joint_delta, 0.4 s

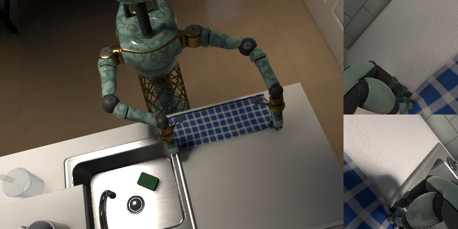R joints 94 10 67 81 70 60 -103, 463 -8 931, -18 -1 -98, 98 7 -18, 0, tips 12 33 105, 18 41 105, 4 41 105. L joints 96 64 57 56 -66 -37 -10, 463 443 927, -11 -1 -99, -99 -10 11, 0, tips 12 -32 105, 19 -42 106, 5 -41 105. Torso joints 749. Camera 874 36 2182, -42 -1 -91, 21 97 -11

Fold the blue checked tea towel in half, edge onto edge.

R499494504474514497476501t501497498i500509500m499512500 L490480510466519489482500t501502498i500492500m499488500
